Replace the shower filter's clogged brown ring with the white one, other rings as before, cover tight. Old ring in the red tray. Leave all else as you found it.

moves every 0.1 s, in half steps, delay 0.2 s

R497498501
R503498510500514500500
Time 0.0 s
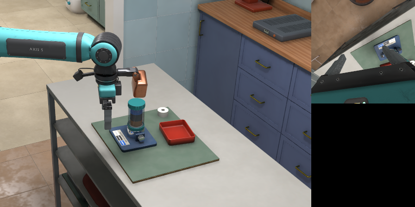C529 R466711598500600500485500599110

R510498523500536500500
R519500538500568500500
R529500552500594500500
R533502563500612500500
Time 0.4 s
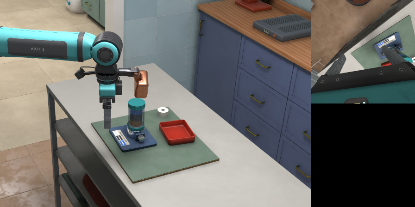C529 R467711600500600500497500600110

R535502568500618500500
R535504570500622500500
R538504571500624500500
R537506573500626500500
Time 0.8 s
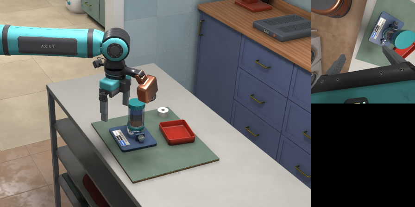C529 R473712611500600500558500582110

R539506574500628500500
R539504574500628500500
R538504571500628500500
R535502568500628500500
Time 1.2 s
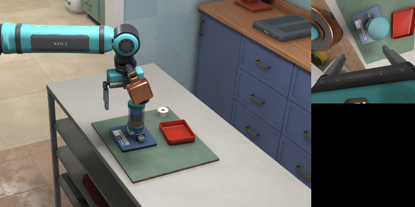C529 R481714625500600500599500511110

R531502562500618500500
R526500549500600500500
R516500535500572500500
R508498518500542500500
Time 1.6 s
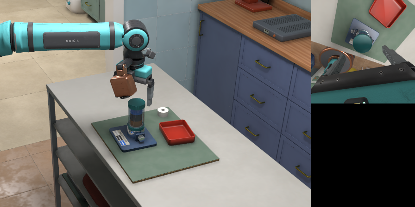C529 R486714635500600500586500450110

hold
hold
hold
hold
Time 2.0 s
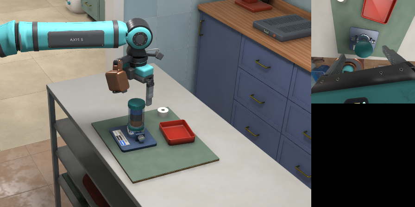C529 R488714638500600499571500430110

hold
hold
R496496499
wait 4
R499514497
R501530498501500498466
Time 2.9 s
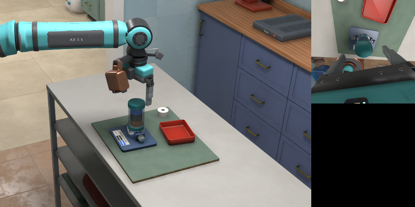C529 R488714638500600500571500430110

R501546498
R500548500
R498542499500500500500
R498528499
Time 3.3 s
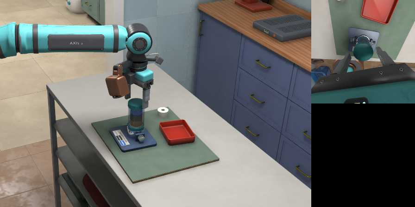C529 R488720638500600500571500430076

R498516499
R498506499500500500477
hold
hold
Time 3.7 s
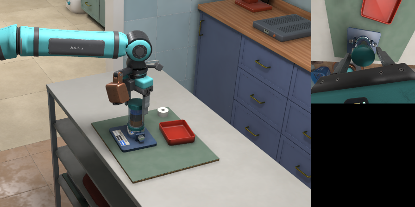C529 R488725638500600500571500430075

hold
R498498499500496500500
R498502499500472500493
R498506499500442500500
R498506499500404500500
R498506499500378500500
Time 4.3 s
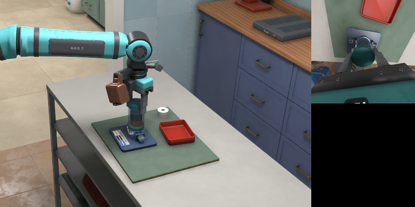C529 R488725638500600500575500434058

R497506501500362500500
R497506501500358500500
R496504500500360500500
R496500500500362500500
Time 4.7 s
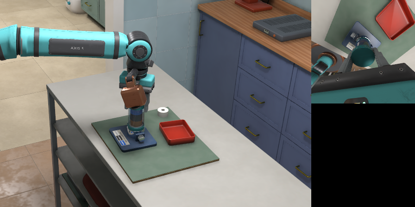C529 R488725637500600500599500486058

R496498500500362500500
R496498500500362500500
R496498500500360500500
R494498500500360500500
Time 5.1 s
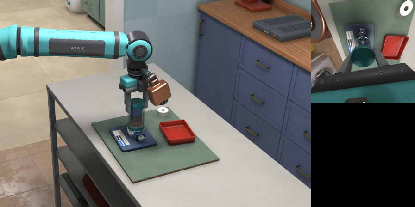C529 R488725638500600500578500563058

R494498500500360500500
R494498500500362500500
R494498498500362500500
R494498498500362500500
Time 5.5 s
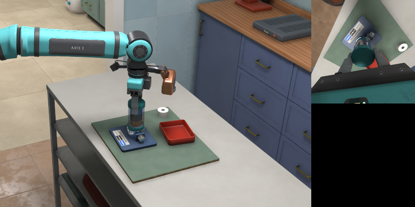C529 R488725638500600500507500600058

R494498498500362500500
R494498498500362500500
R494498498500360500500
R494498498500360500500
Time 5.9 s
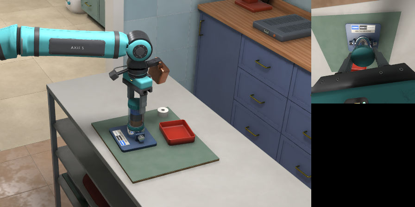C529 R488725638500600500433500574058

R494498498500360500500
R497498497500362500500
R497498497500362500500
R497498497500362500500
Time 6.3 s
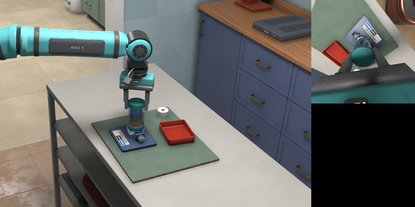C529 R488725638500600500400500491058

R497498497500362500500
R497498497500362500500
R497498497500376500500
R499498497500394500500
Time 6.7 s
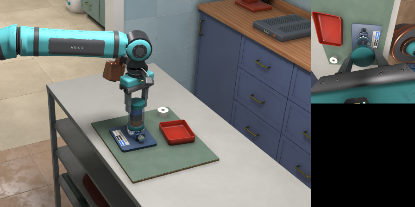C529 R488724638500600500430500428058

R499498497500428500500
hold
hold
hold
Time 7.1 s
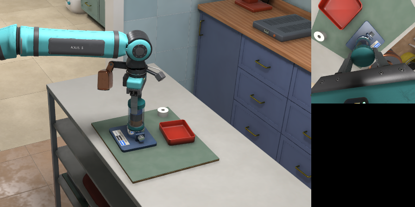C529 R488724638500600500490500400058

hold
R498498499500512500518
R498498499500530500500
R498500499500568500500
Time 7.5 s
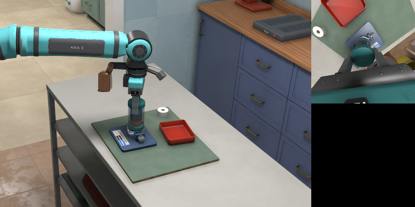C529 R488724638500600500493500400058

R498498499500604500500
R498498499500628500500
R498498499500638500500
R498498499500640500500
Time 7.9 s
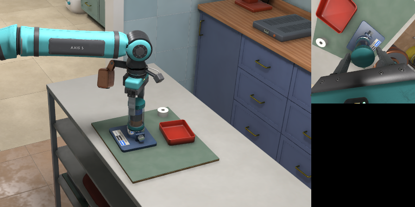C529 R488725638500600500461500408076

R498496499500640500500
R498496499501640498500
R498498499501640498500
R496498499501642498500
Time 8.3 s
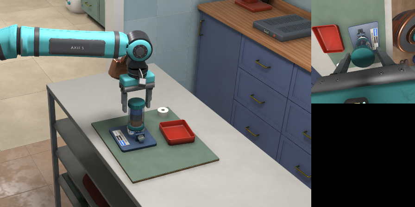C529 R488725638499600500406499466076

R498498499500640500500
R498498499500640500500
R498498499500640500500
R497496501500640500500
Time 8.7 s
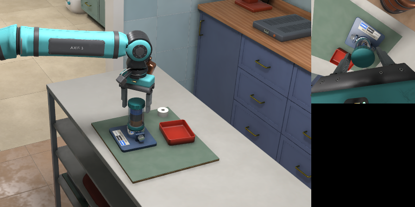C529 R488725638500600500412500547076

R497496501500640500500
R498496499498640499500
R498498499498640499500
R498498499498640499500
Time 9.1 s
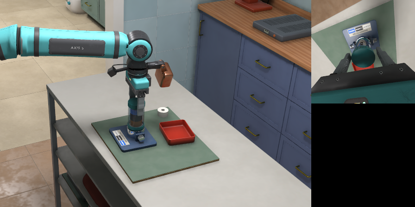C529 R488724638499600500476499597076

R497498501501640498500
R498498499500640500500
R498498499500642500500
R498498499500638500500
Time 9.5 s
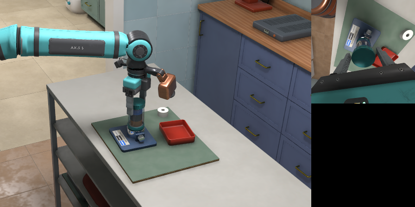C529 R488725638500600500564500577076

R498498499498616499500
R498496499498588499477
hold
R497498501500512500500
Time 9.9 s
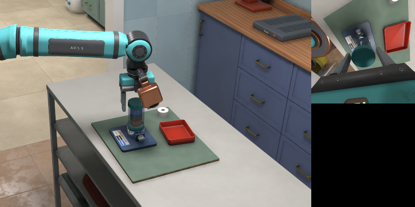C529 R488725637500600500599500511076

R496498500500468500500
R496498500500430500500
R496498500500396500494
R496498500500376500500
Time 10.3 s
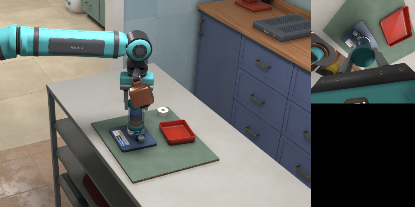C529 R488724638500600500600500507057

R496498500500366500500
R496498500500362500500
R496498500500362500500
R496498500500362500500
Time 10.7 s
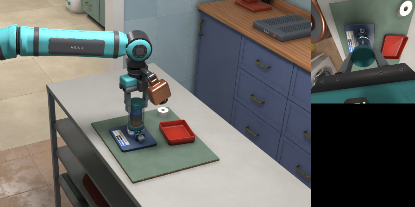C529 R488724638500600500578500563057

R496498499500362500500
R496498499500360500500
R496498499500360500500
R494498498500360500500
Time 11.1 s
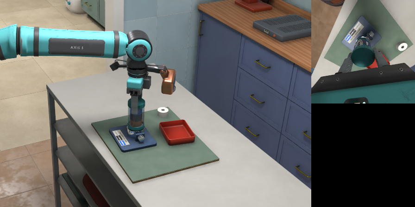C529 R488724638500600500508500600057

R494498498500362500500
R494498498500362500500
R496498499500362500500
R496498499500362500500
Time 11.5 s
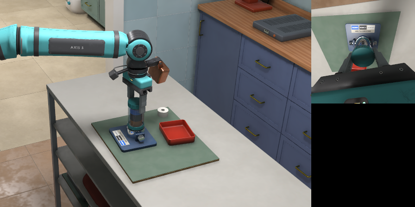C529 R488724638500600500426500567057

R496498499500362500500
R497498497500360500500
R497498497500360500500
R497498497500360500500
